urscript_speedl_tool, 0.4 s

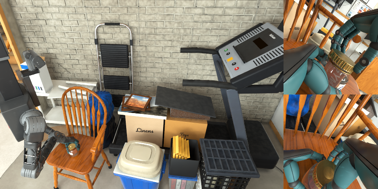R -654 1363 1173, 1 100 0, 85 -1 53, 59, tips 11 4 124, 24 78 125, 4 78 125, -13 72 122. L -660 1424 1169, 39 31 -87, -92 16 -35, 71, tips 15 -6 124, 21 -93 125, 4 -92 125, -12 -90 121. Base. Camera 1931, -1 57 82, 100 2 0

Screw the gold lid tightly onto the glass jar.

speedl(in_tool([-0.003, -0.001, 0.001, 0.00, 0.00, 0.71]), a=5) # right
rq_move(138) # right
set_thumb([0.007, 0.003, -0.001]) # right
set_index([0.000, 0.000, 0.000]) # right
set_middle([0.000, 0.000, 0.000]) # right
set_ring([0.000, 0.004, 0.000]) # right
speedl(in_tool([0.000, 0.000, 0.000, 0.00, 0.00, 0.00]), a=5) # left
rq_move(106) # left
set_thumb([0.003, -0.001, 0.000]) # left
set_index([0.000, 0.000, 0.000]) # left
set_middle([-0.003, -0.002, 0.000]) # left
set_ring([0.000, 0.000, 0.000]) # left
set_base([0.000, 0.000, 0.000])
